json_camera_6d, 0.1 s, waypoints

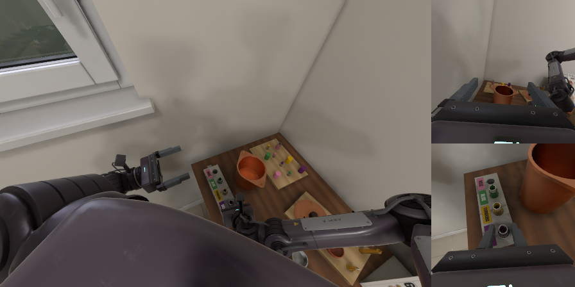R 67 255 618, -14 -5 99, 98 -18 13, 35. L -113 60 471, 92 -33 20, 38 66 -65, 110. Base. Camera 697, 0 -60 -80
{"right": {"position": [0.067, 0.255, 0.618], "rotation": [-0.167, -0.983, -0.073, 0.975, -0.175, 0.134], "gripper": 0.035}, "left": {"position": [-0.113, 0.060, 0.471], "rotation": [-0.083, -0.670, -0.737, 0.377, 0.664, -0.646], "gripper": 0.110}, "base": [0.000, 0.000, 0.000]}

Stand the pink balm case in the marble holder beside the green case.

{"right": {"position": [0.073, 0.216, 0.585], "rotation": [-0.167, -0.983, -0.073, 0.976, -0.175, 0.133], "gripper": 0.035}, "left": {"position": [-0.113, 0.060, 0.471], "rotation": [-0.076, -0.670, -0.739, 0.381, 0.665, -0.642], "gripper": 0.110}, "base": [0.000, 0.000, 0.000]}
